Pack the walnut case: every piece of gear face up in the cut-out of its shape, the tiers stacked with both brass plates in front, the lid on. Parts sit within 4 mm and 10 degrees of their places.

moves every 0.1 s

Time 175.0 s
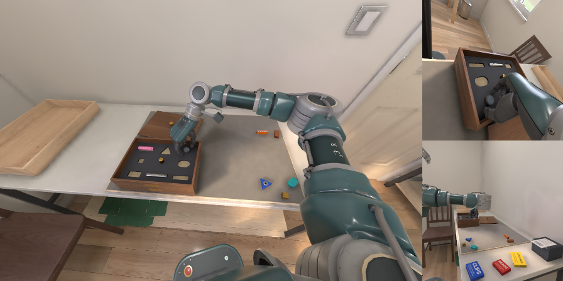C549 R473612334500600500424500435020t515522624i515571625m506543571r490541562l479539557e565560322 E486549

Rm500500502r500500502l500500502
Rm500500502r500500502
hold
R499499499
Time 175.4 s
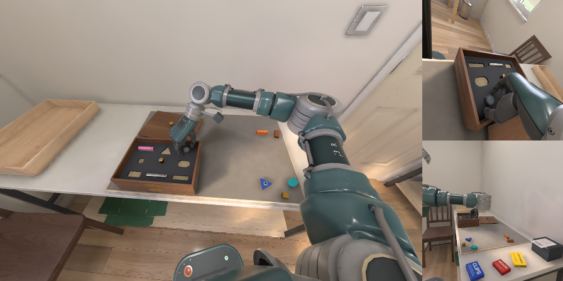C549 R473612334500600500424500435021t515522624i515572626m507543574r490540566l479539559e565560322 E486549

R499495499
R499490499
R500484499
R502479499500501500500e502487500
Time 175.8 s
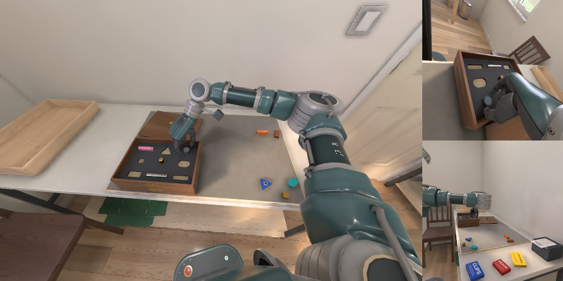C549 R473609334500600500424500435021t515522624i515572626m507543574r490540566l479539559e565558322 E486549

R513476503500504500500
R527479508500508500500t500501500i499499499
R540489512500511500500
R547499514500513499500i500499500
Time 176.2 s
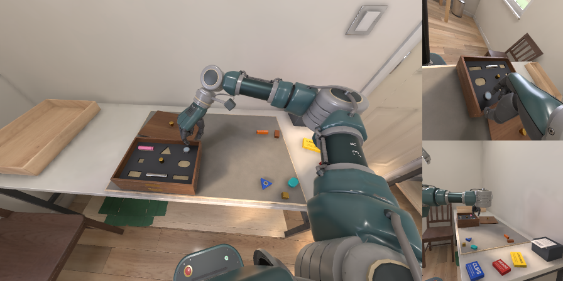C549 R484600337500600500418500443020t515522624i515571625m507543574r490540566l479539559e575554318 E486549

R550505515500514499500e539501477
R550505515500514500500e538501476
R550505516500514500500e535502475
R550505516500514500500e531502475
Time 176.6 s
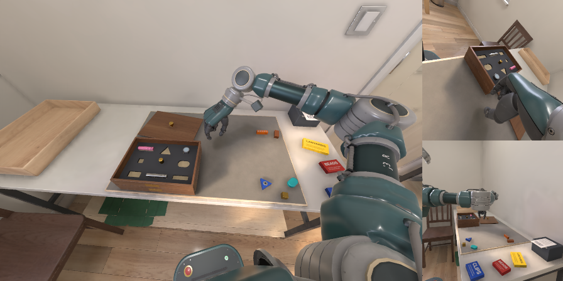C549 R505603345500600500408500461019t515523624i515571626m507543574r490540566l479539559e590555308 E486549

R550505515500514500500
R550505515500514499500
R551505515500514499500
R551505516500513500500
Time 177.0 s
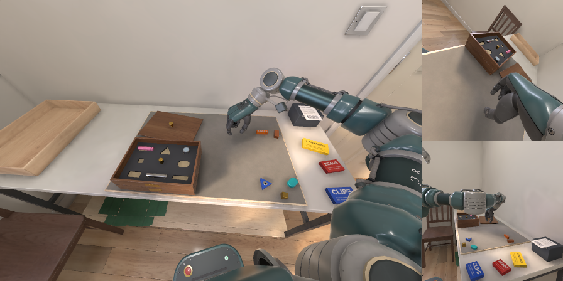C549 R523605351500600500402500478019t515523624i515571626m507543574r490540566l479539559e601556297 E486549

R550504516500513500500
R549504515500514499500
R550505515500514499500e513498483
R550504515501514500500e510498485
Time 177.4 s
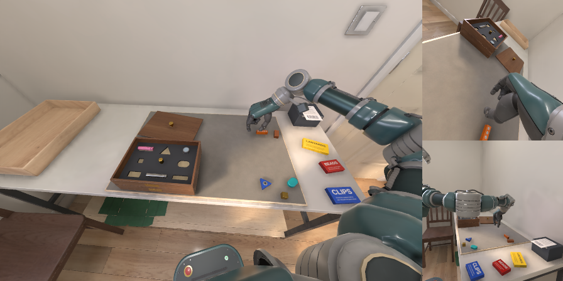C549 R548607359500600499400500501019t515523624i515571626m507543574r490540566l479539559e607556289 E486549

R550504515501514500500e508500488
R550504515500514499500e506500491
R546504514500513499500
R540503512501511500500
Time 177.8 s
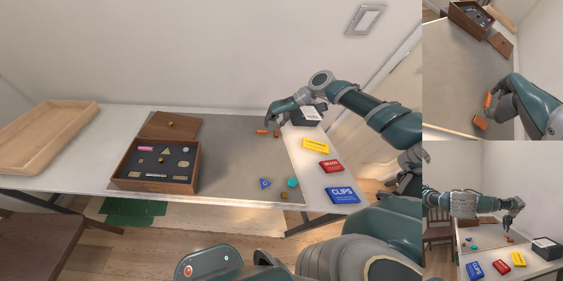C549 R566609365500600500402500519019t515523624i515571626m507543574r490540566l479539559e610556284 E486549

R528502508501508500500
R517501504500505499500
R507500501
hold
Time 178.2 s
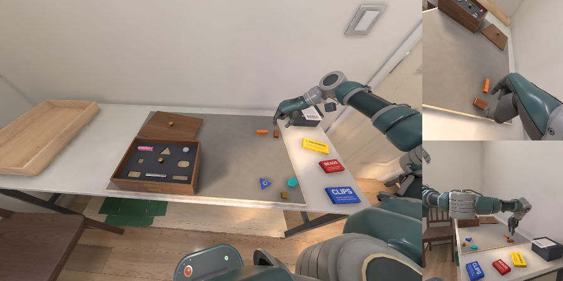C549 R577610368500600500404500529019t515523624i515571626m507543574r490540566l479539559e610557284 E486549

R499499499
hold
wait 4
R499506499
R499513500
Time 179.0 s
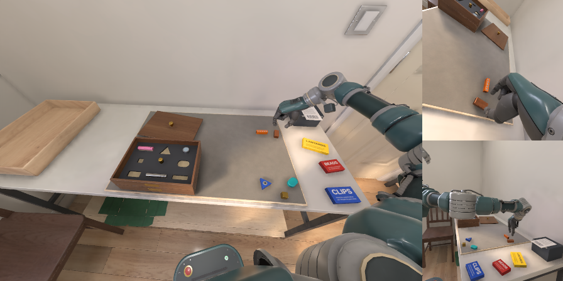C549 R577611369500600500404500529019t515523624i515571626m507543574r490540566l479539559e610557284 E486549

R499523500
R498528500501500500500t500502500i499498500
R499525499t500504499i500495499m500500499
R499517499t500502500i500498500m499500500
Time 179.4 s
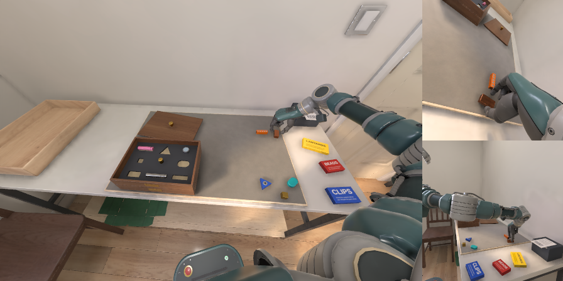C549 R577623369500600500404500529016t515525624i515568625m507543574r490540566l479539559e610559285 E486549

R499508499
R499502499
hold
R500499498t500502500i499496500
Rt500507500i500491500
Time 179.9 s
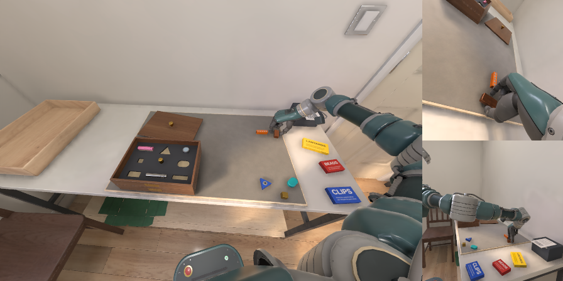C549 R577624369500600500404500529016t515525624i515569626m506543574r490540566l479539559e609560285 E486549

Rt500511500i500494500
Rt500504500i501493499
Ri501495499
Rt501506497i502488496m501500498r500500498l500500499
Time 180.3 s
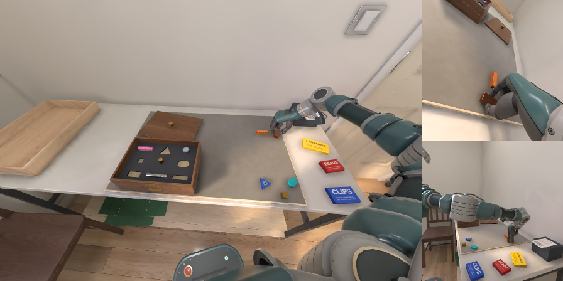C549 R577624369500600500404500529008t515530625i515563626m506543574r490540566l479539559e610560285 E486549

Rt502514495i503483494m501500497r500500497l500500497
Rt502518494i502483494l501500497
Rm500500497r500500497
Rm500500497r500500497l501501498
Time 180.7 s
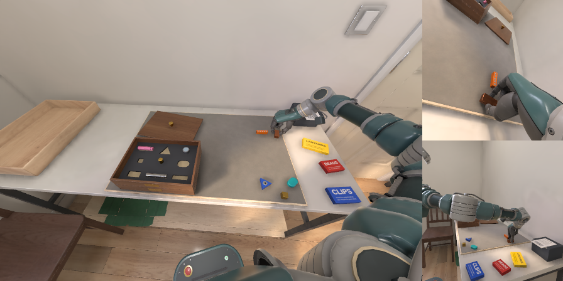C549 R577624369500600500404500529007t515530624i516560625m507543572r490540563l479539556e610560285 E486549

Rm500500497l501501498
Rm500500497r500500497l500500498
Rm500500497l500500498
R499498499m500500497r500501497l500500498
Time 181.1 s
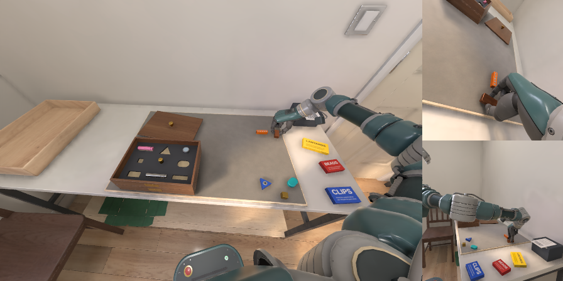C549 R577624369500600500404500529007t515530624i515561625m507543567r490540560l479540554e610560285 E486549

R499493499
R499485499m500500497r500501498l500501498
R499472498
R497460498500501500500m500501498r499501499
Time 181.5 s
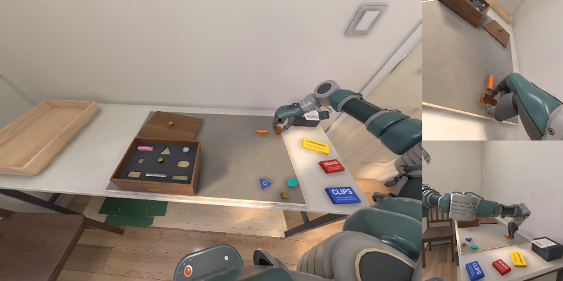C549 R577618369500600500404500529007t515530624i515561625m507544564r490541557l478541551e610559284 E486549

R487454494500503500500
R475457489499506500500
R462472484499510500500m500501499r500501499l500501500
R452488481499513500500
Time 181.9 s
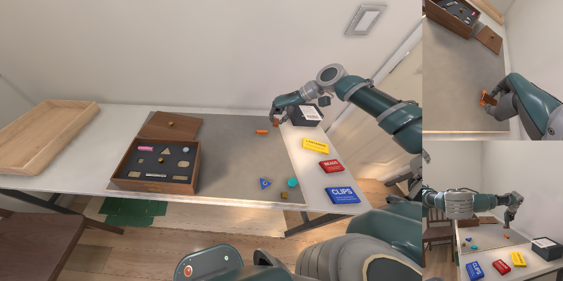C549 R565602364501600500408501539008t515530624i515561625m507545563r490542556l478542551e612556280 E486549

R447497478499514500500e505496491
R445499478499514500500
R445499478499514501500
R446500478499514501500
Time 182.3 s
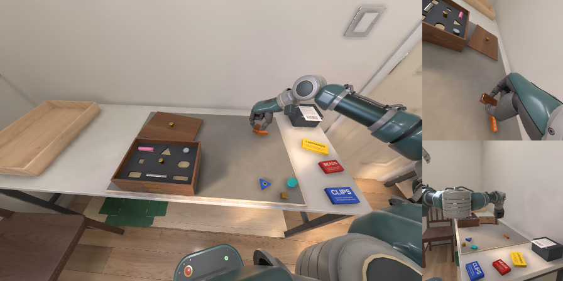C549 R543602355500600498418501557008t515530624i515561625m507545562r490542556l478542551e613556279 E486549

R446500478499514500500
R446500477498514500500
R445499478498515500500
R446499478499515500500
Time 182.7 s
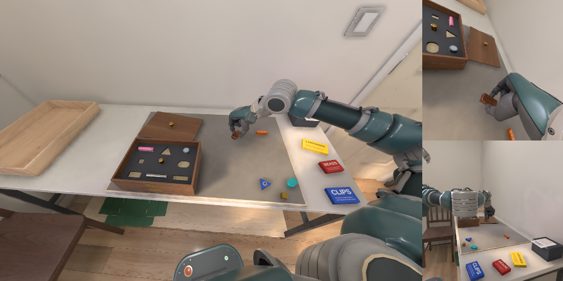C549 R520602346500600496431503573008t515530624i515561625m507545562r490542556l478542551e609556286 E486549

R446499478499514500500
R446499478499514500500
R445499478499515500500
R445499477499515500500
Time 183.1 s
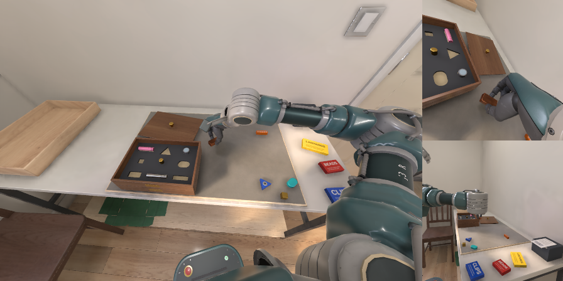C549 R498602337500600495448504585008t515530624i515561625m507545562r490542556l478542551e596557303 E486549

R446500477499514499500
R446500478499514499500
R446499478499514499500
R446499478499514499500
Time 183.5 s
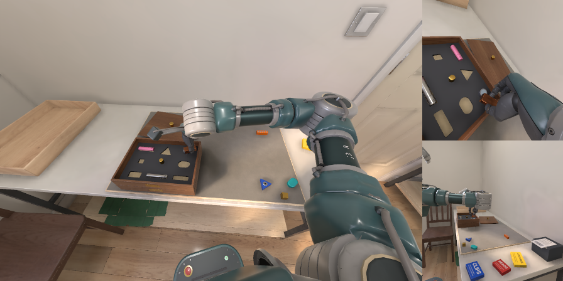C549 R476602328500600494466506594008t515530624i515561625m507545562r490542556l478542551e571558320 E486549

R446499477499514499500
R446499477499514499500
R446499477499514499500
R446500477499514499500
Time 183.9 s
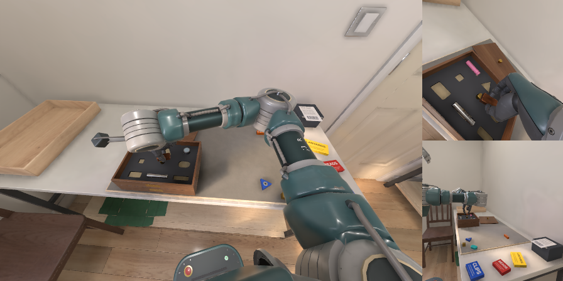C549 R454602319500600492486508599008t515530624i515561625m507545562r490542556l478542551e539559327 E486549

R446500477500514499500
R447501477500514500500t503517495r500501500
R454506480499512500500
R464512485499509500500
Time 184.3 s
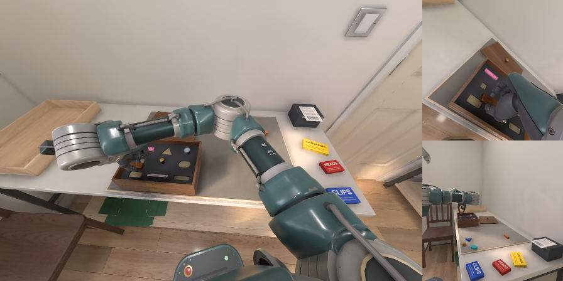C549 R433604311499600491505509599008t515530624i515561625m507545562r490543556l478542551e511561323 E486549

R479516491500505500500
R492515496
R499509499
R500503499500500500500
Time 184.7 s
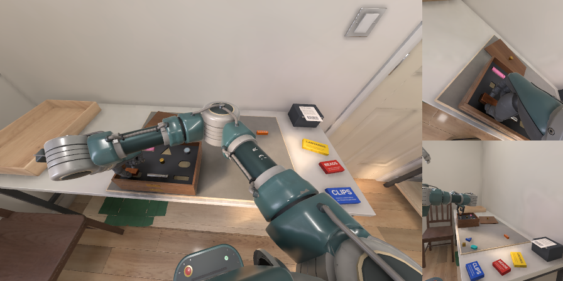C549 R429609309499600491508509599008t516530624i515561625m507545562r490543556l478542551e505565320 E486549

R500500499
hold
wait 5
R501500499
R502501499
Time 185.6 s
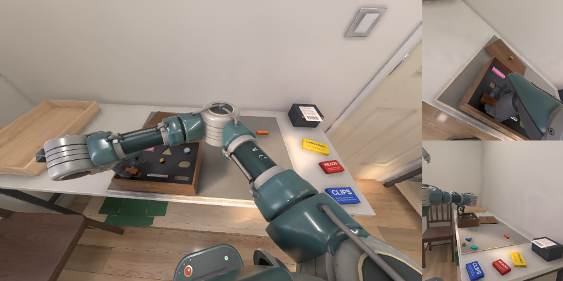C549 R429609309499600491508509599008t516530624i515561625m507545562r490543556l478542551e505565320 E486549

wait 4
R500499499
hold
hold
hold
R500501500
R500503500500499500500e503494502
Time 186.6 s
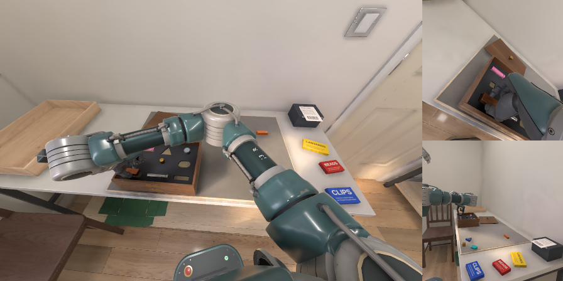C549 R430609309499600491508509599008t516530624i515561625m507545562r490543556l478542551e505565320 E486549

R501505501e502490502
R501505500e503492502
R500505500e501493501
R500505500t501513496i502488496e501493501
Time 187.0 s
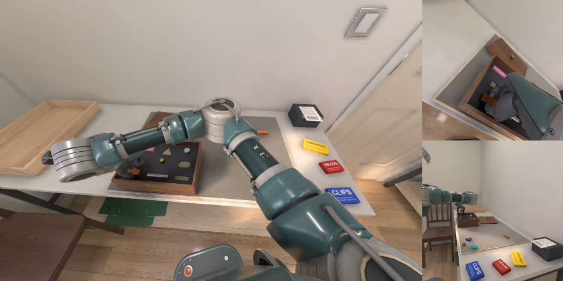C549 R430612309499600491507509599008t516530624i515561625m507545562r490543556l478542551e506561320 E486549

Rt500504499i501496499
Rt500499500i500501500
Rt500499500i500501500
Rt500498500i499502500
